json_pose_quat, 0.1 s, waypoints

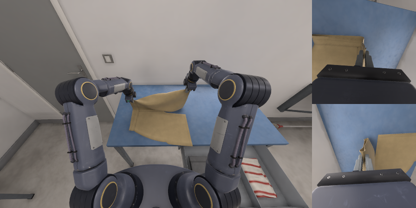R 630 -232 456, 27 0 -96, -96 0 -27, 9. L 629 185 349, 27 0 -96, 96 0 27, 6. Base. Camera 53 -1 960, 66 -1 -75, -1 -100 0
{"right": {"position": [0.630, -0.232, 0.456], "rotation": [0.096, -0.701, 0.700, -0.094], "gripper": 0.009}, "left": {"position": [0.629, 0.185, 0.349], "rotation": [0.095, 0.701, 0.700, 0.096], "gripper": 0.006}, "base": [0.000, 0.000, 0.000]}

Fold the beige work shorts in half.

{"right": {"position": [0.607, -0.232, 0.449], "rotation": [0.086, -0.702, 0.702, -0.084], "gripper": 0.006}, "left": {"position": [0.615, 0.186, 0.345], "rotation": [0.085, 0.703, 0.701, 0.086]}}
